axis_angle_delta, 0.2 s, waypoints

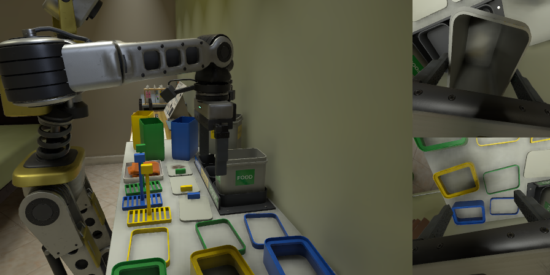R 355 -415 252, 0 0 -100, 0 100 0, 110. L 555 119 211, 0 0 -100, 58 81 0, 105. Base. Camera 194 -959 457, 25 93 -27, 96 -26 0

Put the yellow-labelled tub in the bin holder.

right position: 0.0 0.0 0.0; rotation: 0.80 -0.58 -0.14 0.1
left position: -0.5 -3.8 -0.3; rotation: 0.00 0.00 1.00 9.5; gripper: 9.5
